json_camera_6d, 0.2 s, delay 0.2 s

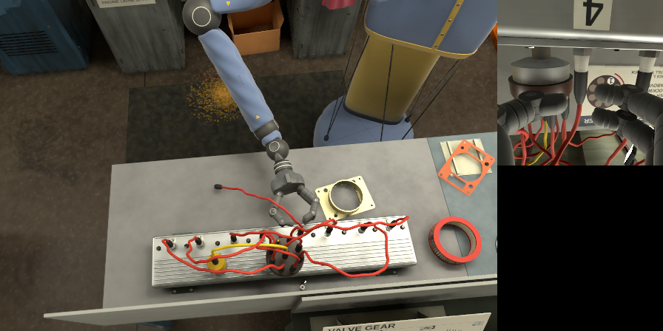R 156 181 1254, 22 89 -41, 97 -22 4, 27, tips 0 -26 159, 15 24 160, -15 24 160. Base. Camera 1350, -3 -41 -91
{"arm": {"position": [0.156, 0.181, 1.254], "rotation": [0.052, 0.407, 0.912, 0.974, -0.223, 0.044], "gripper": 0.027, "thumb": [0.000, -0.026, 0.159], "index": [0.015, 0.024, 0.160], "middle": [-0.015, 0.024, 0.160]}, "base": [0.000, 0.000, 0.000]}

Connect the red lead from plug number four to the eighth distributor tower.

{"arm": {"position": [0.135, 0.104, 1.270], "rotation": [0.014, 0.356, 0.934, 0.968, -0.238, 0.076], "gripper": 0.027, "thumb": [0.000, -0.026, 0.158], "index": [0.015, 0.023, 0.160], "middle": [-0.015, 0.023, 0.160]}, "base": [0.000, 0.000, 0.000]}
